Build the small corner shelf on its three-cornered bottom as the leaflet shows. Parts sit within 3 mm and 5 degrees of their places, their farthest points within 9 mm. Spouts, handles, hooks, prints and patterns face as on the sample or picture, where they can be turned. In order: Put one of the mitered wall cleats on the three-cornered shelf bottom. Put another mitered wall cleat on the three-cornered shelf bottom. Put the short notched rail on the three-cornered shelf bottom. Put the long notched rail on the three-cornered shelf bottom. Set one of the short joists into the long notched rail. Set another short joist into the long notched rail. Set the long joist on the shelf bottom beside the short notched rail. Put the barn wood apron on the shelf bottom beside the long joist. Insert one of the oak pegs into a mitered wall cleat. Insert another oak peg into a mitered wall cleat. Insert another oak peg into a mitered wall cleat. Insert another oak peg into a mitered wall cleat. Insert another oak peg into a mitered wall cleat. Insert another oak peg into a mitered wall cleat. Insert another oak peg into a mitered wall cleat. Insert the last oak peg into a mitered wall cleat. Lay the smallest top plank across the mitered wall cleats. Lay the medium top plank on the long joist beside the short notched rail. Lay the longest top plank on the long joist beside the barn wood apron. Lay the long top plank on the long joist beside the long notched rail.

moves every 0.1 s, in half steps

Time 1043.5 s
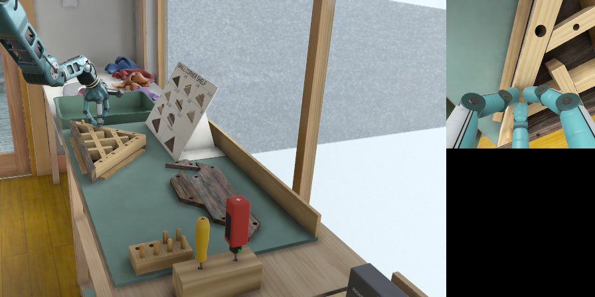C523 R387666681501600498441499419005t500490652i510506651m491505651e367597604

Rt500506497i493495496m507496496
Rt500499500i501500500m499500500
hold
R500502500t500498500i501501500m499501500
Ri501501500m498501500
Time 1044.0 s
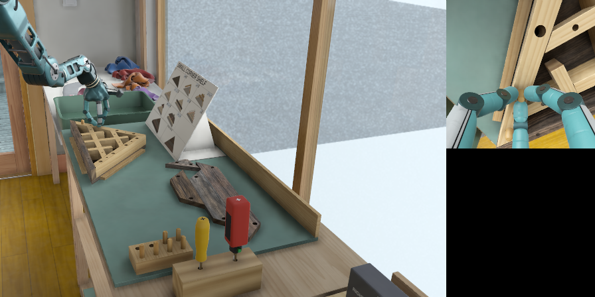C523 R387666681501600498441499419009t500488652i512507652m489506652e367598603

Rt500497499i503502499m497502499
Rt500497499
Rt500497500i502501500m498501500
Rt500498501m498501501
R500496500t500497501i501501501m497502501
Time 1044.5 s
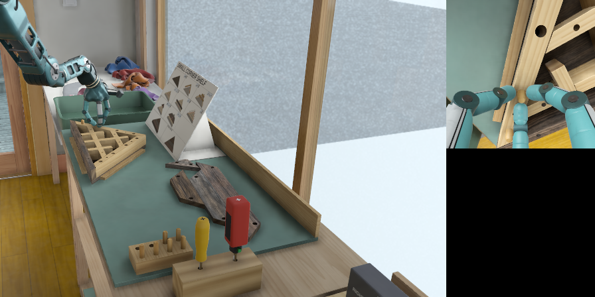C523 R387667681501600498441499419017t500483652i515509651m486508651e367597603

R500480500
R505464493500502500500m498501501
R525464465498510501500t500499500
R545476428498520504500
R558492396498528504500i501501501
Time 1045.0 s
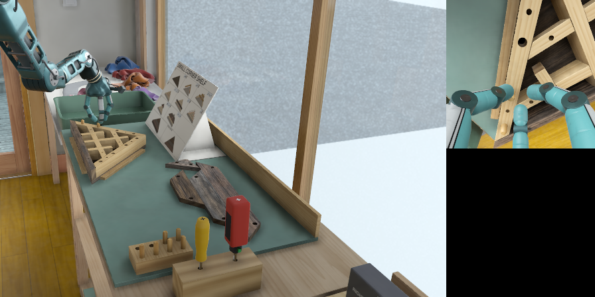C523 R391660674500600498435498424021t500481652i516509652m483510652e368602597

R560504379498532504500
R557510373497534502500
R555510373495534504500
R552506372497534502500
R555504373497534502500
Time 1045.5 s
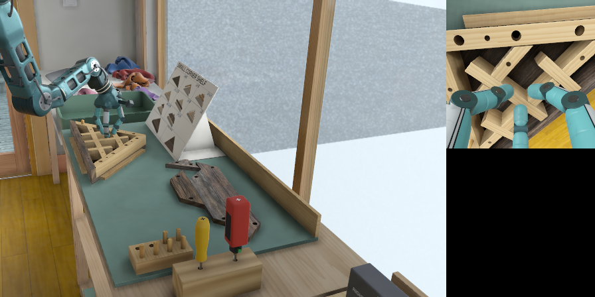C523 R406661642495600497416495446022t500481652i517510653m483510653e368612574

R556502371496534501500
R557500373496534501500
R556500374496534498500
R555500373496534498500
R552500372496534498500
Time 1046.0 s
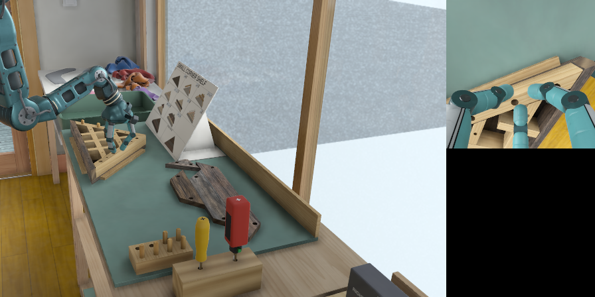C523 R418661613494600497405493471022t500481652i517510653m483510653e364616557

R549500372497534500500
R548500370497536500500
R549498369496536498500
R549498369496536498500
R548498370498536497500
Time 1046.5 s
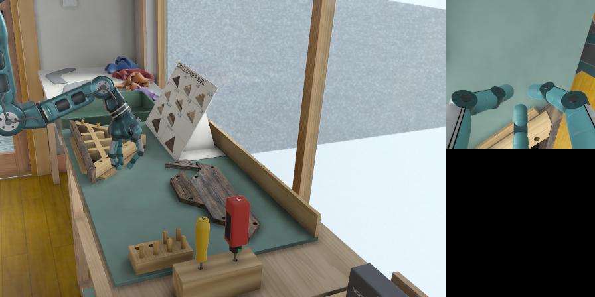C523 R431661579493600498400493502022t500481652i517510653m483510653e360616551

R547498369496536495500
R547498369495536497500
R545498367496536498500
R545496367496534498500
R544496366496534495500
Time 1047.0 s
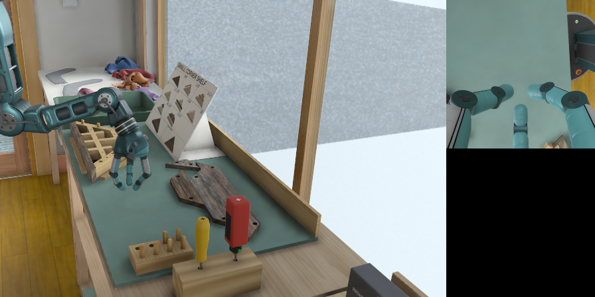C523 R442660545494600498406495534022t500481652i517510653m483510653e365616550

R545496367496534495500
R544496366498534494500
R546494364499534496500
R543494364499532496500
R542492367499532496500
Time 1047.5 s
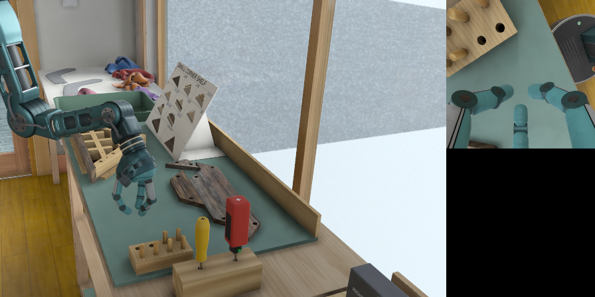C523 R452659511497600500420497560022t500481652i517510653m483510653e380613542

R536492375501530494500
R530492387499526496500
R521494414498520497500
R515494442499514498500
R508496471499508498500
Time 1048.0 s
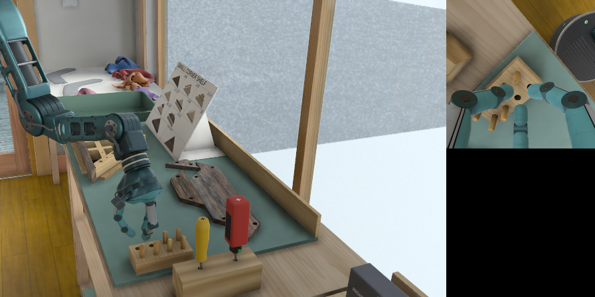C523 R460658482500600501437499577022t500481652i517510653m483510653e392607530

hold
hold
hold
hold
R503518500
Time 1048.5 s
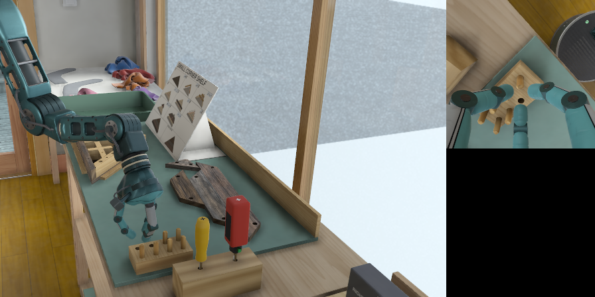C523 R460657481500600500438500578022t500481652i517510653m483510653e393606529

R503534500
R502540499
R502532499
R500518500
hold
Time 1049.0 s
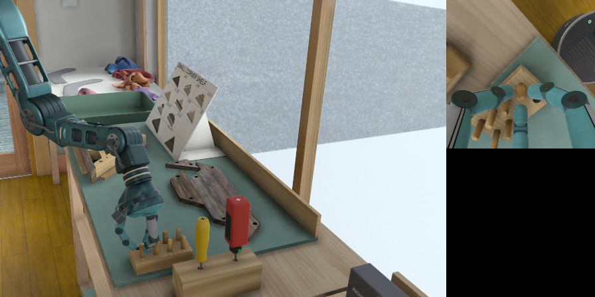C523 R460665481500600500438500578022t500481652i517510653m483510653e393606529

hold
R500500500t500503500i497498500m503499500
Rt500505500i495497500m504497500
hold
Rt500505500i495497500m505497500
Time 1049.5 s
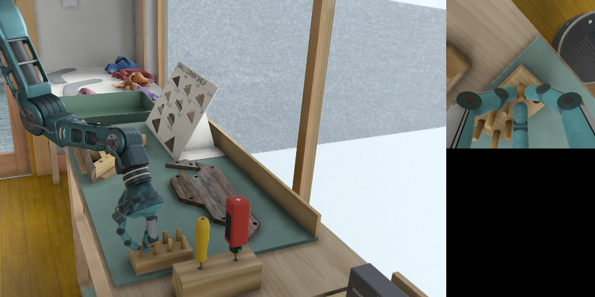C523 R460665481500600500438500578013t500485652i513507653m487508653e393606529

Rt500505500i495497500m505497500
Rt500505500i495497500m505497500
Rt500503498i495497497m505497497
Rt500509495i487492491m513493492
Rt500515491i479488485m520488486
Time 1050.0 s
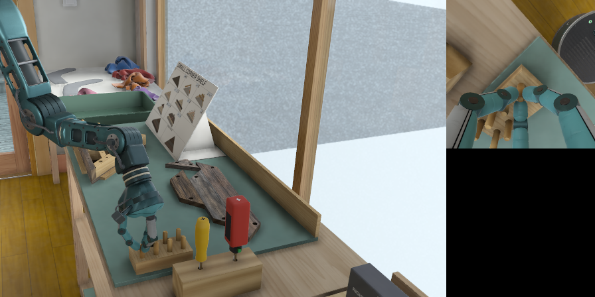C523 R460665481500600500438500578007t500488652i510506653m490506653e393606529

Rt500516490i478488484m521488485
Ri479488485
hold
hold
R500482500t500515492
R500464503
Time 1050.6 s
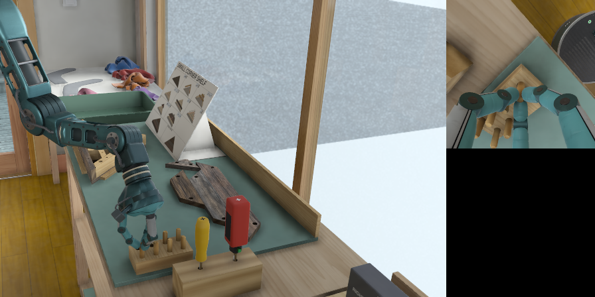C523 R460663481500600500438500578006t500489651i510505652m490506652e393606529

R500448510500498500500
R498448527498494501500
R491462566498488501500
R482482603500482503500
R475496627500478503500
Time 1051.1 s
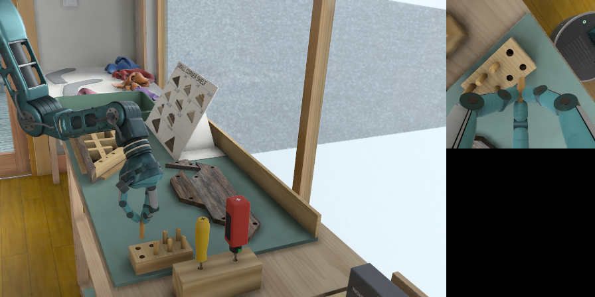C523 R459654493500600499432500573006t500489652i510505652m490506652e389609536

R470500633500476503500
R467502636501474504500
R469500634501474504500
R470500633501474502500
R470498633503474500500
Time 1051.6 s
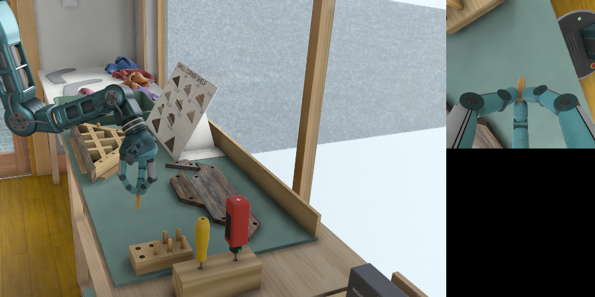C523 R450654531498600498416500554006t500489652i510505652m490506652e375615548

R469498634504474502500
R469496634502474503500
R466498634502474503500
R466498634503474500500
R463498634503472500500
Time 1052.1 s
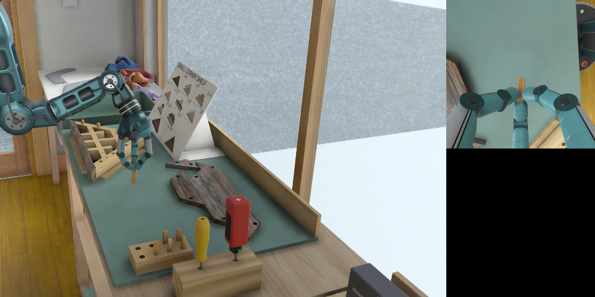C523 R441653565498600498406498533006t500489652i510505652m490506652e367616553

R462498632501472502500
R463498634501474502500
R466498634504474502500
R466498634504474502500
R464496635503474500500
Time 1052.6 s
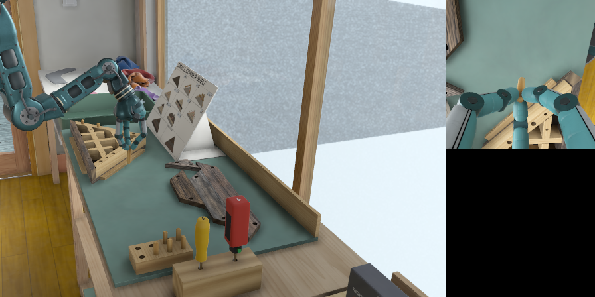C523 R433652596497600498401497512006t500489652i510505652m490506652e369615559

R462496635503474500500
R460498634503474500500
R459498632503474500500
R456496632503474500500
R456494632503474500500
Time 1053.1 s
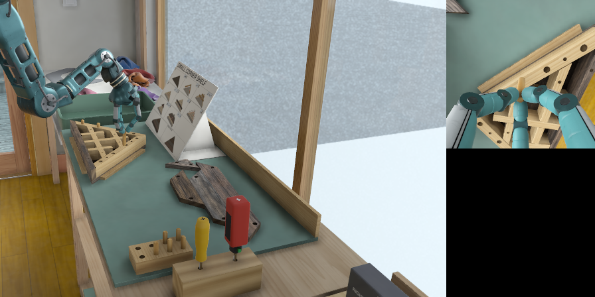C523 R421651633498600498401498487006t500489652i510505652m490506652e373612574

R458494630503474500500
R458492630502474499500
R457490629503474498500
R458492620503476498500
R460498604503480498500
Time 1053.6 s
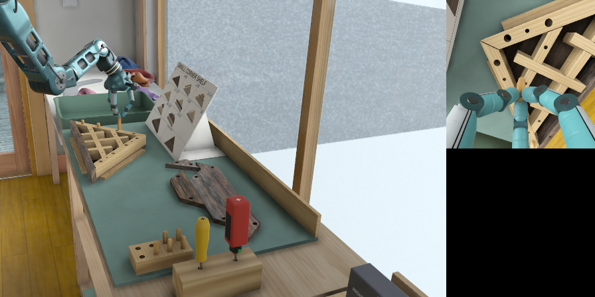C523 R411650663500600498406499467006t500489652i510505652m490506652e374602596

R467510572503486500500
R480520539503490500500
R491518515i480487486m520487486
Ri480487486m520487486
Ri480487486m520487486
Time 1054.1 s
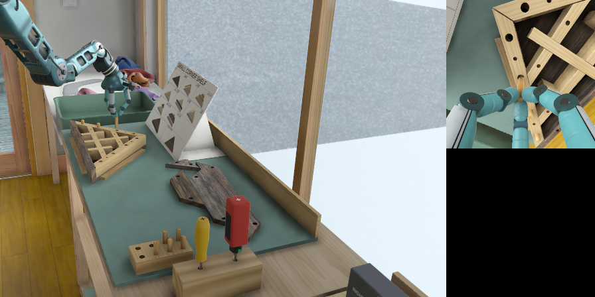C523 R406653673500600500409500460006t500489652i510505652m490506652e373597603

Ri480487486m520487486
Ri480487486m520487486
R500502500503500498500i480487486m520487486
R500504500506500498500i480487486m520487486
R499508498506500498500i480487486m520487486
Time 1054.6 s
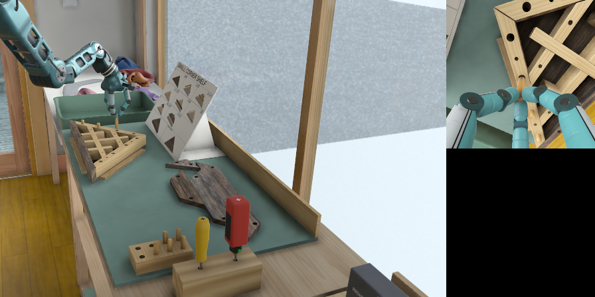C523 R406653673501600502409502459006t500489652i510505652m490506652e372598601

R499508498504500499500i480487486m520487486
R500512500503500498500i480487486m520487486
R500514500i480487486m520487486
Ri480487486m520487486
R500504500i480487486m520487486
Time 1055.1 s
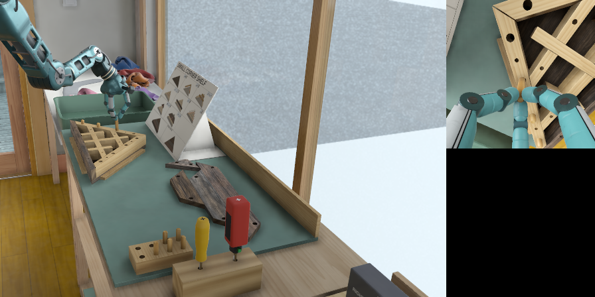C523 R406656673502600504409504460006t500489652i510505652m490506652e372599600

Ri480487486m520487486
Ri480487486m520487486
R500502500t500518489i477485482m523485482
R502512499501500502500t500520488i474483479m525484479
R500522497503500500500t500521488i474483479m526483479
R500532497i474483479m526483479
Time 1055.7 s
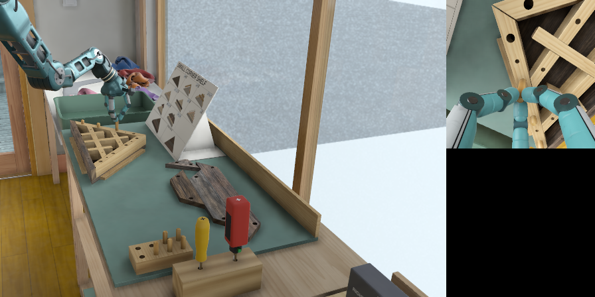C523 R406657673502600505409504460005t500489651i509505652m491505652e372600599

R499536498t500521487i474483479m526483479
R499540498i474483479m526483479
R500540500i474483479m526483479
R499540498i474483479m526483479
R500534497i474483479m526483479
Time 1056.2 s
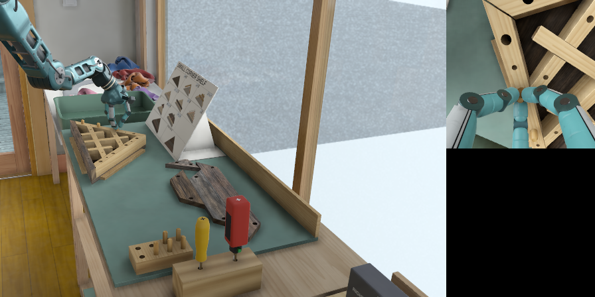C523 R406666673502600506409504460005t500489651i509505652m491505652e372599600

R499524496i474483479m526483479
R500514497i474483479m526483479
Ri474483480m526483479
Ri475483480m526483479
Ri475483480m526483479
R502506499500500500500i474483480m526483479
R502502499t500516491i480486485m520487485
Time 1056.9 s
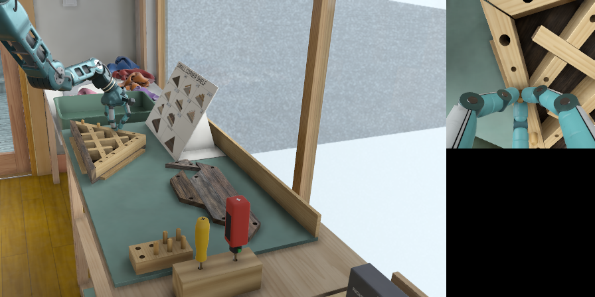C523 R406666673502600506409505460005t500489651i509505652m491505652e372599600

R503500500t500506497i493495496m507495496
Rt500499500i501500500m499500500
R502502499t500499500
Rt500498500i501501500m499501500
Rt500498500i501501500
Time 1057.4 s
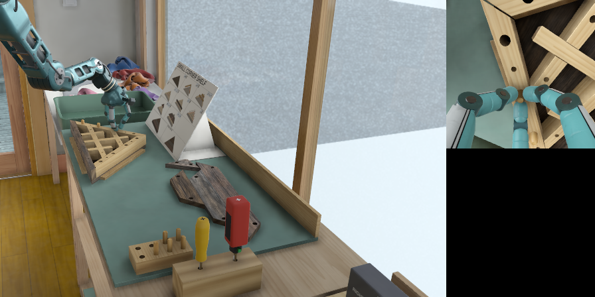C523 R406666673502600506409505460010t500487652i511506652m488507652e372600599

Rt500496500i503502500m498501500
Rm498501499
Rt500499500m498501499
hold
R500496500t500499500i502501500m497502501
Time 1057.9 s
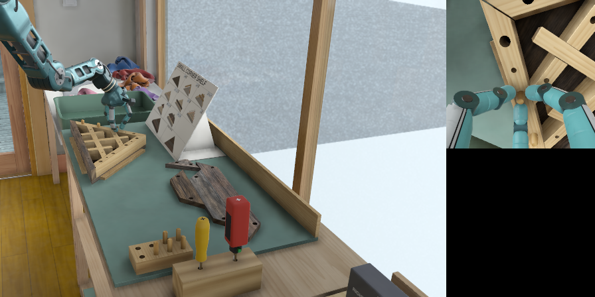C523 R407667673502600506409505460016t500484652i514508652m486508651e372600599

R500482500t500498500i502501500
R503466495i502501500
R519462469500506500500
R539470436497512502500t500499501i501501500
R551488403497518505500
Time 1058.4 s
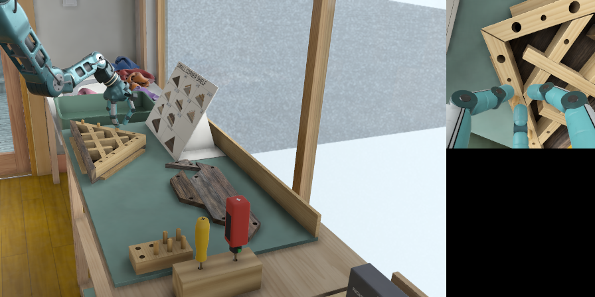C523 R412659665502600505406504465021t500481652i516509652m484509652e373603594

R553502387497520505500
R553510377497520505500
R551508378497520505500
R551504378497522502500
R550502379496522501500
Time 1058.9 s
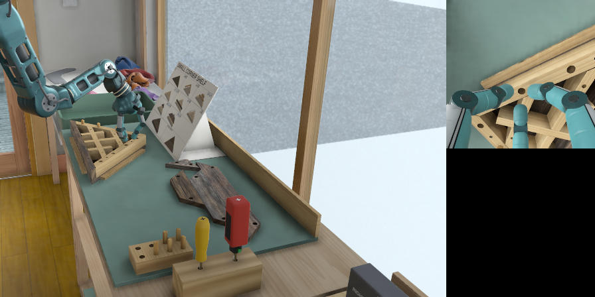C523 R424661636499600504402499481021t500481653i517510652m484509652e373611575

R552500379496522501500
R554500378496522501500
R554500378496522501500
R551500378496520501500
R548500377498520501500
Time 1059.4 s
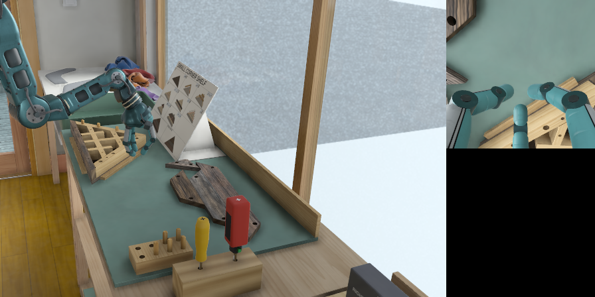C523 R438661602497600501400497502021t500481653i517510652m484509652e372614562

R546500377497522500500
R544500376497522500500
R544498376497522500500
R544498376497522500500
R546498377497522500500
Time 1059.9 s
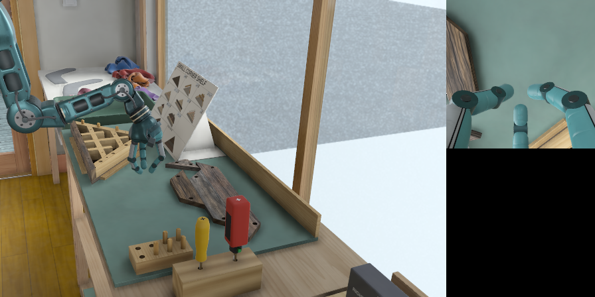C523 R450660569497600501402497521021t500481653i517510652m484509652e371615555

R544496376497522500500
R543496374496522498500
R543496374496522498500
R540496374496520498500
R541496375499520498500
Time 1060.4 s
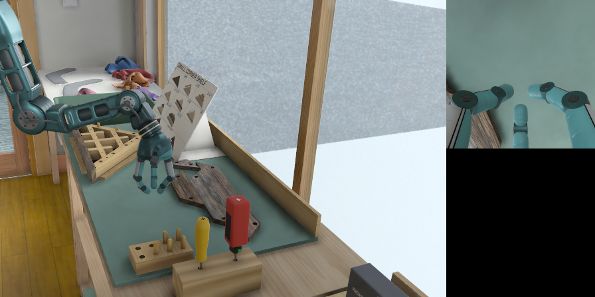C523 R460659537498600500408498539021t500481653i517510652m484509652e379614550

R541496375499520498500
R540494374500520497500
R539494375499520496500
R532494383499518496500
R526494398499516498500
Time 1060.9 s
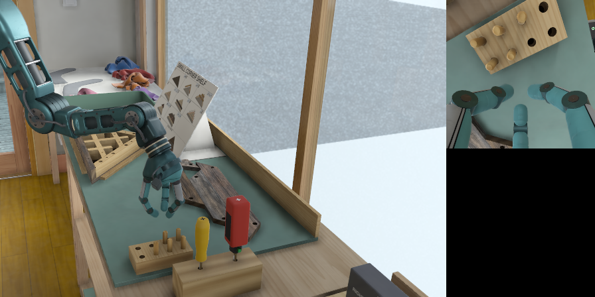C523 R470658505500600501416499555021t500481653i517510652m484509652e392608539

R519494421499512498500
R515496448497508500500
R506498475497504500500
hold
hold
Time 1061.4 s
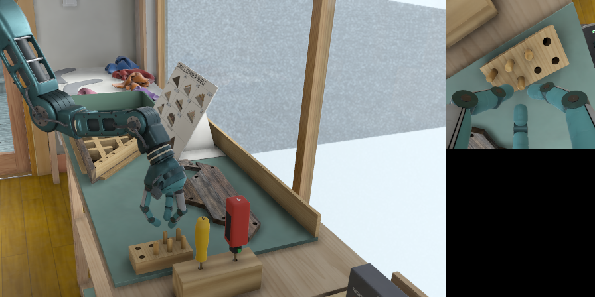C523 R472658496500600500419500559021t500481653i517510652m484509652e398605533

hold
hold
hold
R500510500
R500520500
R498530501
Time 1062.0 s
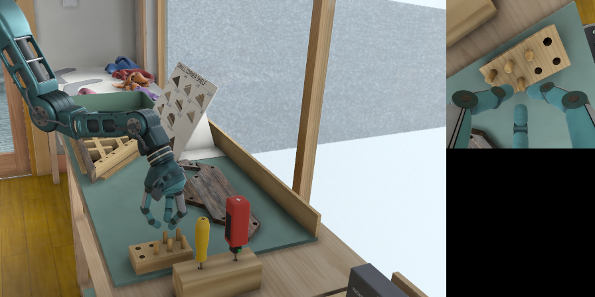C523 R472659496500600500419500559021t500481653i517510652m484509652e397605533

R500530500
R500526500
R500520500
hold
R498504501
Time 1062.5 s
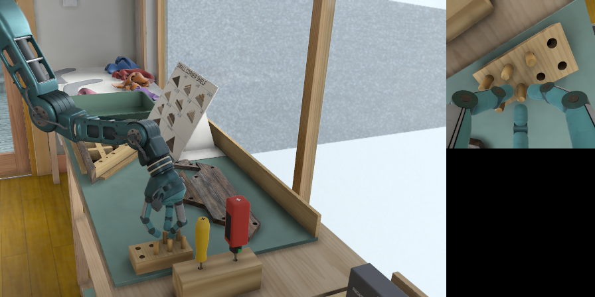C523 R472665496500600500419500559021t500481653i517510652m484509652e397605533

hold
Rt500506500i496498500m504498500
hold
Rt500506500i496498500m504497500
Rt500506500i496497500m505497500
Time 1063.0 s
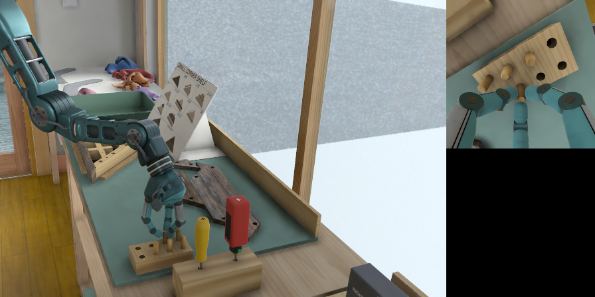C523 R472665496500600500419500559012t500487653i513508652m487507653e397605533

Rt500505500i496498500
Ri496497500m505497500
Rt500506496i492495495m508495495
Rt500512492i484491489m516491489
Rt500518489i478488484m522487483
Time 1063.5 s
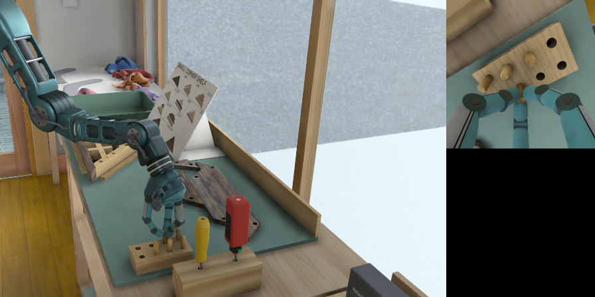C523 R472665496500600500419500559006t500490652i511506652m490506652e397605533

Rt500517490m521488485
Rt500516491i480488486
hold
hold
R500484500
R501466502
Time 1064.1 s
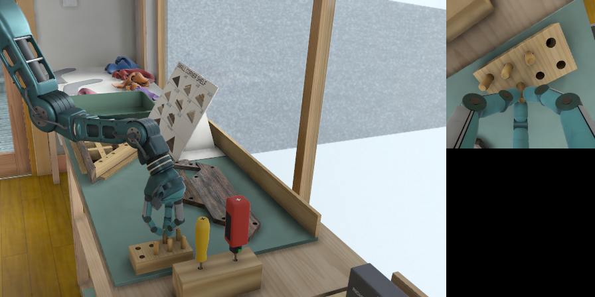C523 R472663496500600500419500559006t500491652i511506652m490506652e397605533

R501450507
R497448522500498500500
R493462559501492502500
R485480596500484503500
R476496621498480504500
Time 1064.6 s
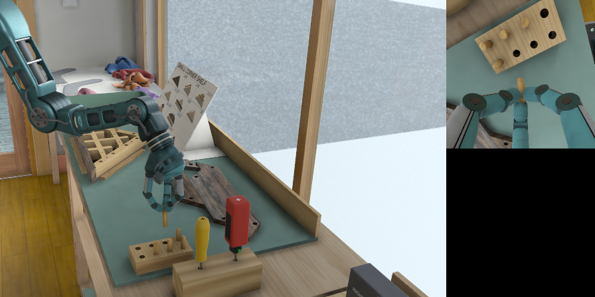C523 R470654510499600499415500553006t500491652i511506652m490506652e394607538

R468504627498480504500
R467506629500478503500
R465504627500478503500
R468502627501478502500
R471498628502478503500
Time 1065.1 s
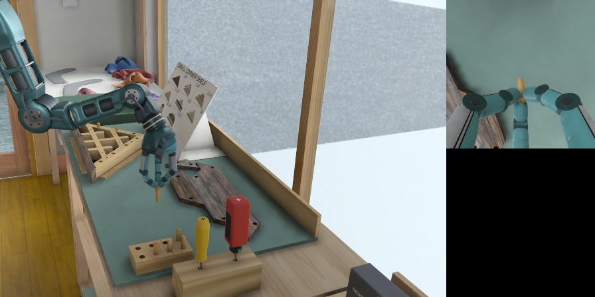C523 R462655540498600497407499537006t500491652i511506652m490506652e383613550

R472496629502476503500
R472496629502476503500
R467498629504478502500
R465498627503478500500
R464498625501476502500
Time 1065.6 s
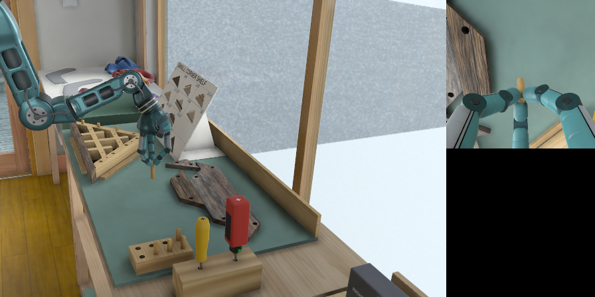C523 R454654573497600498402497518006t500491652i511506652m490506652e378614557

R465496627501476502500
R465496627503478500500
R464496628503478500500
R463496627503478500500
R460494626503476500500
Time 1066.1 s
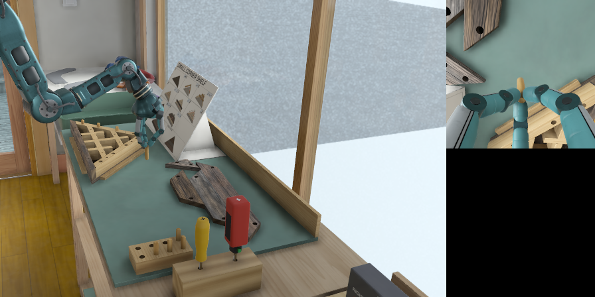C523 R445653606497600498400497497006t500491652i511506652m490506652e379612567

R456496624503476500500
R456496624503478500500
R459494625503478500500
R461490625502478499500
R461486625503478498500
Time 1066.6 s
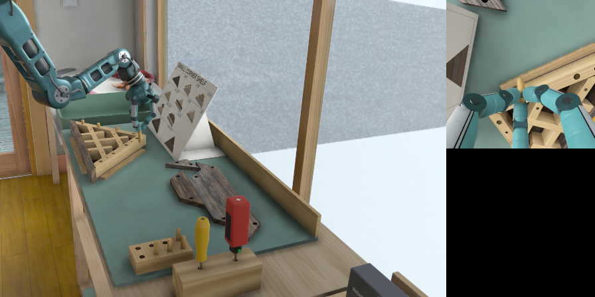C523 R433652641498600498403498475006t500491652i511506652m490506652e381607582

R460484624503478498500
R459488612503480498500
R459496596503482498500
R468510566502488499500
R481520538503492500500
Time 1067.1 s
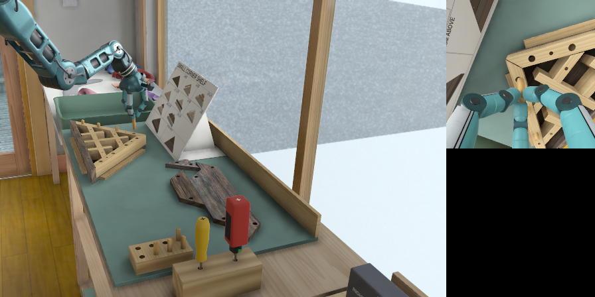C523 R424651665500600499408500461006t500491652i511506652m490506652e381598598

R493518513
R498508504
hold
hold
R500506500497500502500
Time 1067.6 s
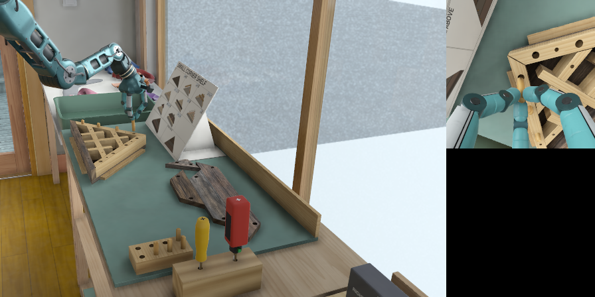C523 R423653667500600500408500460006t500491652i511506652m490506652e380598599

R501512502495500504500
R501514502
R501514502498500501500
R502510499
hold
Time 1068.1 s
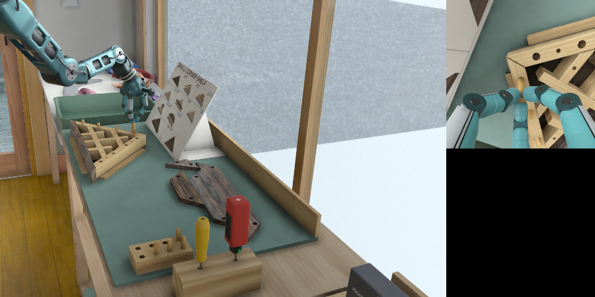C523 R424656667498600498409497460006t500491652i511506652m490506652e381596601

hold
hold
R499512498503500500500t500519489i474486481m526486480
R499522498504500502500t500520487i473485479m527485478
R498532497i473485479m528485478
R499536498i473485479m527485479
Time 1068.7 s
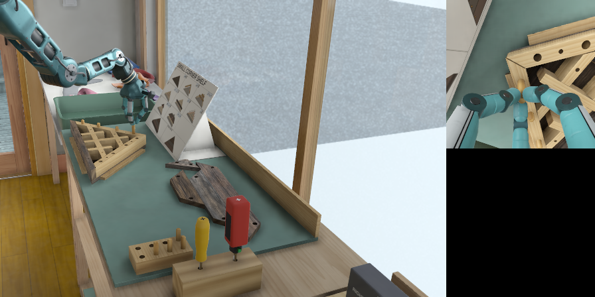C523 R423659667497600500409498460005t500491651i511506651m490506652e382597600

R499540498
R500540500
R499538498
R498534497
R498524497
